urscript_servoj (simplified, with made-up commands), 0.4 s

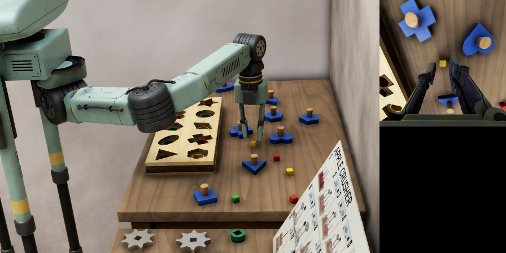R joints 41 99 -82 101 -80 96 -24, 720 89 48, 0 0 -100, 100 -8 0, 27. Torso joints 590. Base. Camera 830 -1421 751, -17 90 -41, 99 15 -8
servoj([0.7162, 1.7287, -1.4252, 1.7607, -1.3901, 1.6814, -0.4268])
rq_move(197)
set_torso([0.590])
set_base([0.000, 0.000, 0.0000])

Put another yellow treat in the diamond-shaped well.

servoj([0.7179, 1.7081, -1.4549, 1.7745, -1.4147, 1.6560, -0.3868])
rq_move(210)
